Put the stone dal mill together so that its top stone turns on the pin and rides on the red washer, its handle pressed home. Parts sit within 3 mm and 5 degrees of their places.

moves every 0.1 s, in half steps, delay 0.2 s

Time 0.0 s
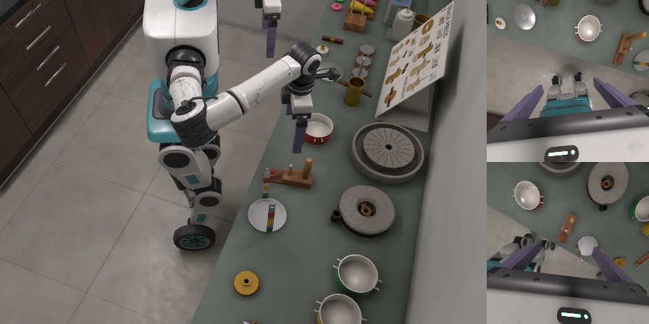C554 R535731443500600500506500400128e473674402 L520717524500600500506500400128e519666598

hold
B500500498
B501500492
B502500484
B503500475
R500500498 B504500468
L500500498 B505500461
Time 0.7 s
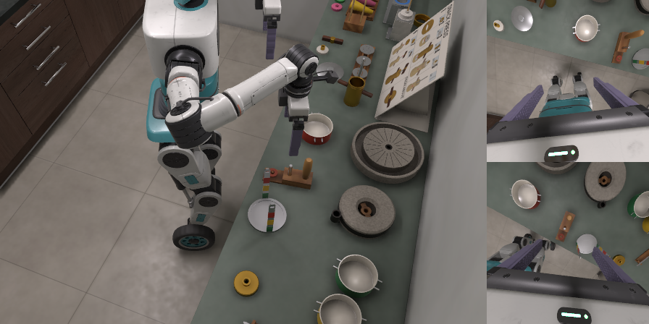C554 R533730441500600500504500400128e471674402 L520717523500600500503500400128e521666596

B506500454
B507500447
B507499441
R498500499 B508499436
B509499431
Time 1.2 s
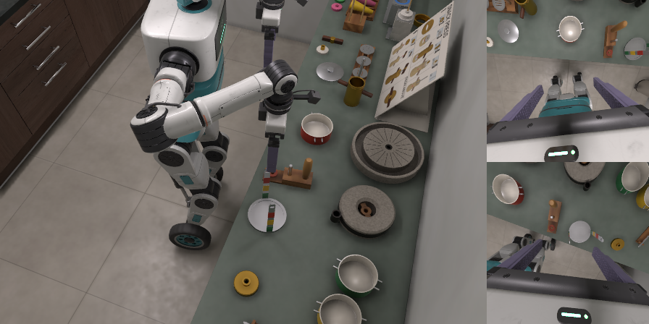C554 R521730428500600500487500401128e452674399 L521717510500600500487500401128e533666582

B509500427
B509500424
B510499422
B510499420
L500500498 B510499420
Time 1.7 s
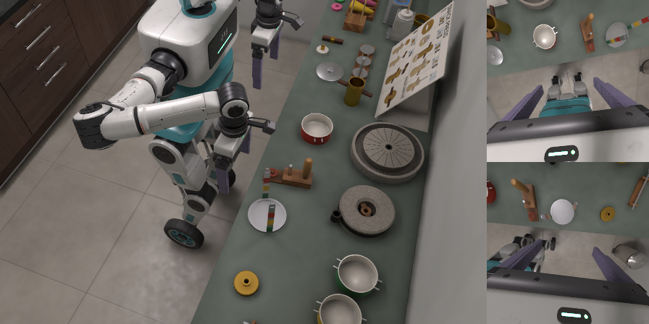C554 R495730410500600500461500408128e421675401 L517717490500600500461500408128e549666556

B510499420
B510499420
B510500421
B509500424
B509499428
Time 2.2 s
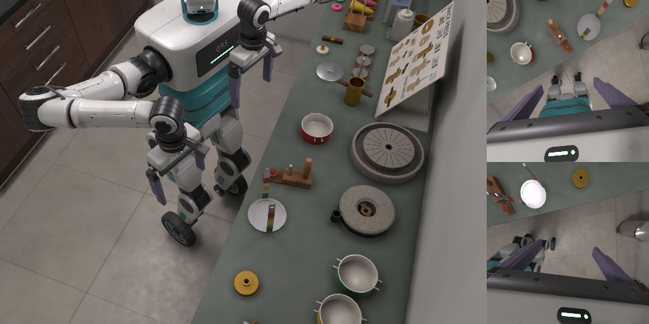C554 R457730399500600500432500426128e387675414 L505717467500600500432500427128e557666522

B509499431
B508499436
B507500441
B506500447
B506500454
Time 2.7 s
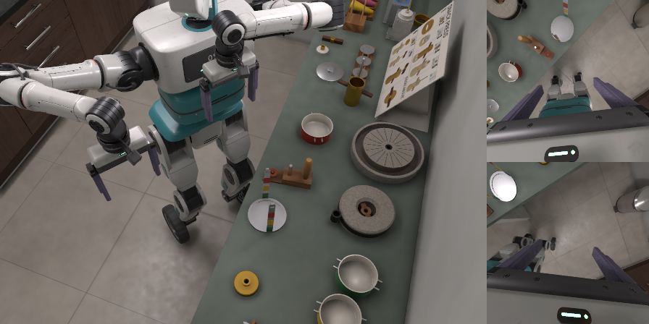C554 R426731400500600500415500447128e362675433 L490717452500600500415500447128e555666491

R502500500 B505500461
L502500500 B504500468
B503500475
B502500483
R502500500 B501500491
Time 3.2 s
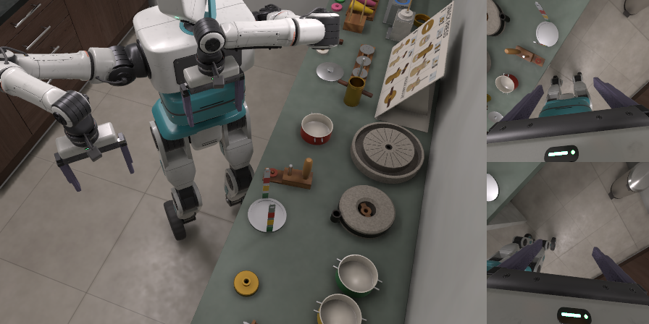C554 R409731405500600500408500461128e350674448 L480717446500600500408500461128e549666472

hold
hold
hold
hold
L523516501500488500460
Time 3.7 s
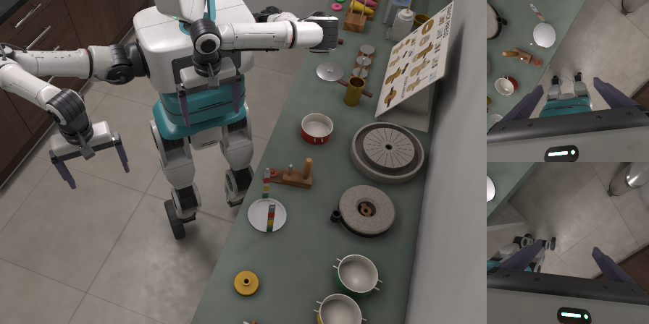C554 R407730405500600500407500463128e348674451 L479717445500600500407500463128e548666469

L546532501500476500460
L562544500500470500460
L570550500500466500460
L572552501500464500460
L574552501500462500462
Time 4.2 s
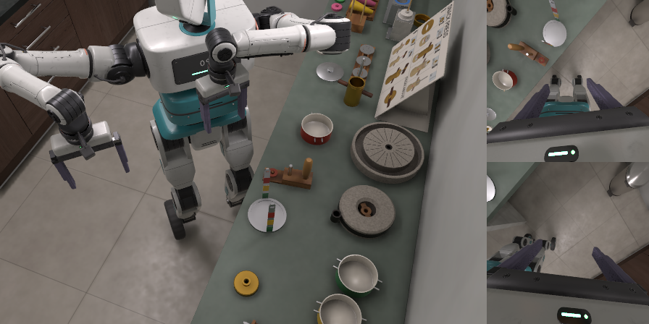C554 R407730405500600500407500463128e348674451 L489725445500600500415500447088e557669471

L574554501502462500500e560524537
L574554501502462500500
L572552499500464500500
L574552499500464498500
L574552501500462498500
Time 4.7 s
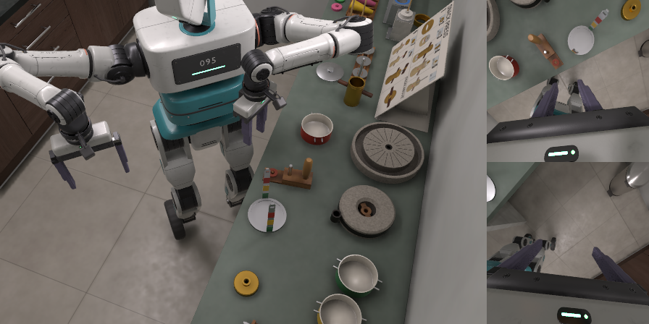C554 R407730405500600500407500463128e348674451 L508738445500600500437500422050e574677481

L572552501500462500500
L572552501500464500500
L572550499500466498500e533524543
L558540500500472500500e523518536
L543528500500478500500
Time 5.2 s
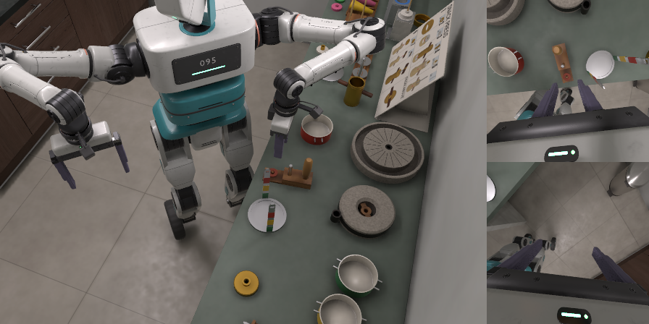C554 R407730405500600500407500463128e348674451 L530754445500600500472500404050e587686493

L523516501500488498500
hold
L500500500
hold
L500504498
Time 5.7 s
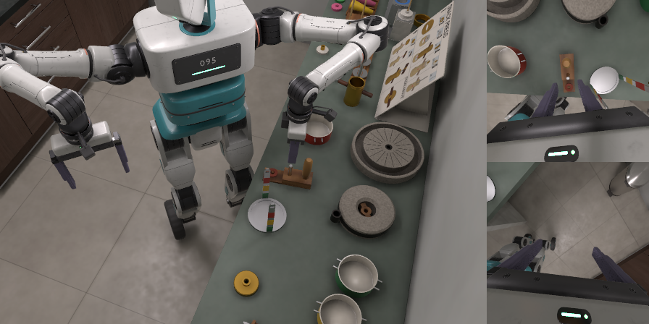C554 R407730405500600500407500463128e348674451 L538760446500600500485500401050e591690499

L500528498
L502558500
L502574501
L502576500
L500566500
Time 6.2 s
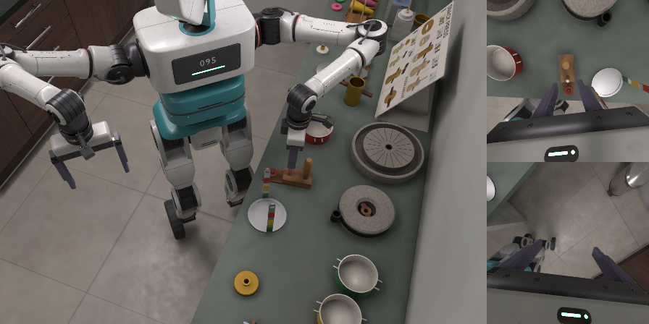C554 R407731405500600500407500463128e348674451 L538769445500600500485500401050e591692498

L500552500e499514494
L500530500e499506496
hold
hold
hold
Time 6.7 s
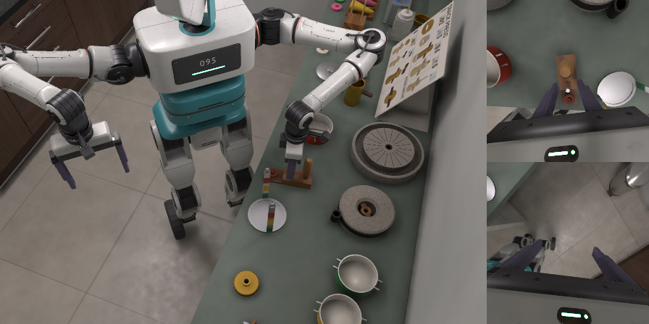C554 R407730405500600500407500463128e348674451 L538782445500600500485500401050e592699496

L500498500500500500460
L500498500500500500460
L500500500500500500460
hold
L500500500500500500460
hold
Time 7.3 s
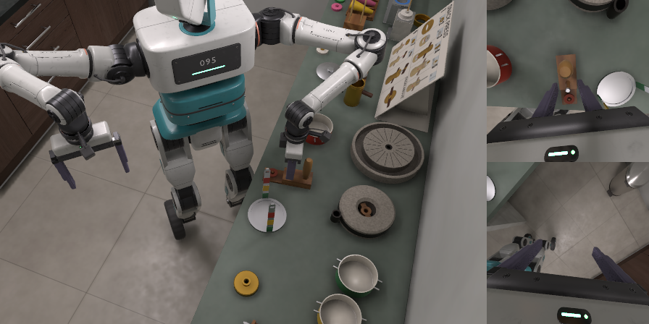C554 R407730405500600500407500463128e348674451 L538782445500600500485500401040e592699496

L500500500
hold
L500496500
L500474500
L500448500
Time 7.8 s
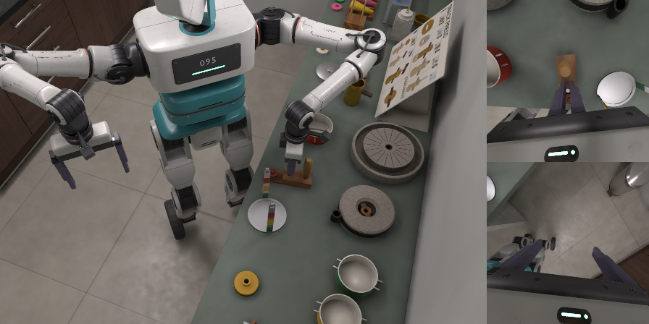C554 R407730405500600500407500463128e348674451 L538782445500600500485500401011e592699496

L500426500
L503412503
L520418522
L539436544
L563466555e527498584
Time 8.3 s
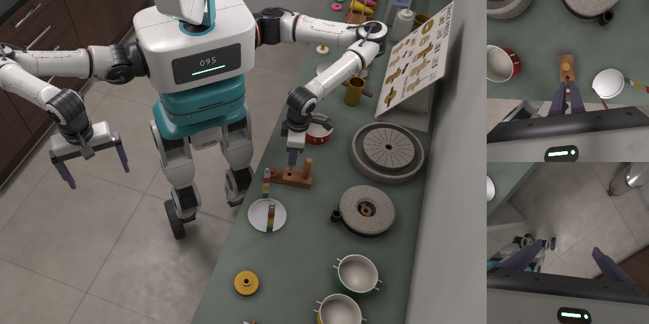C554 R407731405500600500407500463128e348674451 L539767446500600499485499401011e592693499

L582494556e525512595
L593506543
L601506527502500500500
L603506518
L603506518
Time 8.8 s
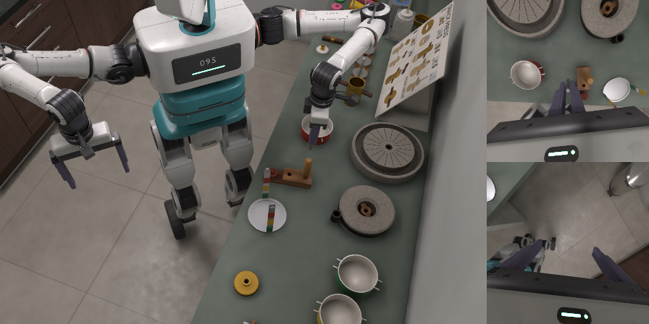C554 R407730405500600500407500463128e348674451 L557758459500600499485499401011e598694522

L605504516
L605504516
L605506516
L603506516
L605504516
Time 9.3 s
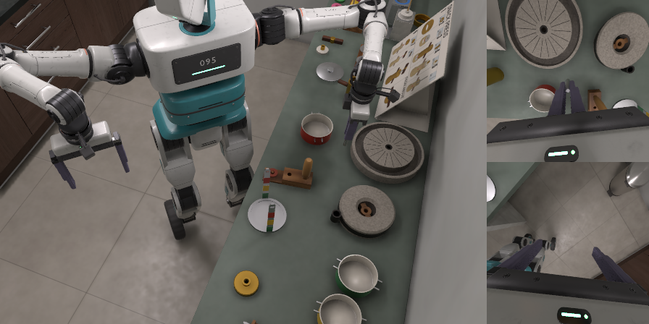C554 R407730405500600500407500463128e348674451 L583760463499600500485500401011e599700537

L603504516
L601510517
L592516515e499496496
L562530508
L527538502
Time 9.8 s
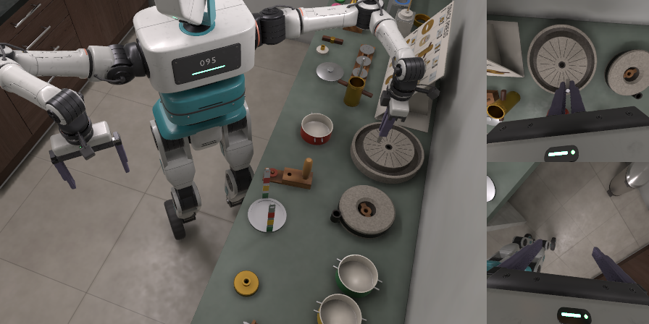C554 R407730405500600500407500463128e348674451 L615762468499600500485500401011e599702541

L506528499
hold
hold
hold
L500504500
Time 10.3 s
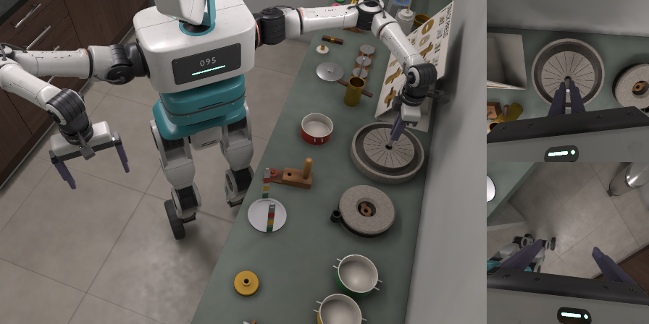C554 R407730405500600500407500463128e348674451 L623769470500600500485500401011e599703541

L500510500
L500516500
L500520500
L500526500
L500528500
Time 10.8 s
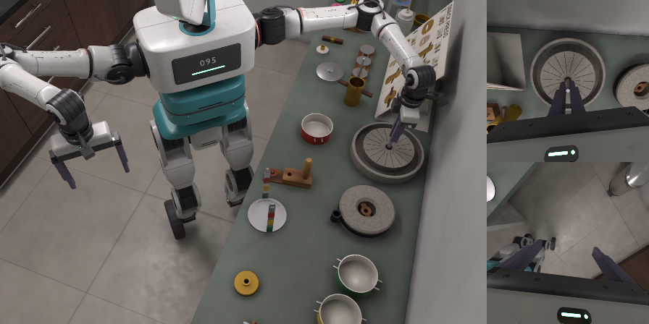C554 R407730405500600500407500463128e348674451 L623771470500600500485500401011e599703541

L500526500
L500520500
L500510500
hold
hold
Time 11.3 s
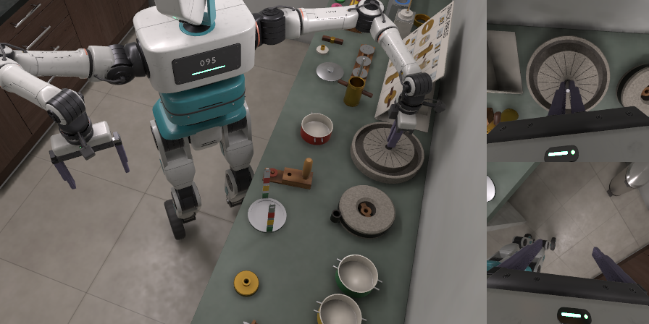C554 R407730405500600500407500463128e348674451 L623778470500600500485500401011e599704540

L498502500500500500540
L498502500500500500540
L500502500500500500540
L500502500500500500540
L500500500500500500531
hold
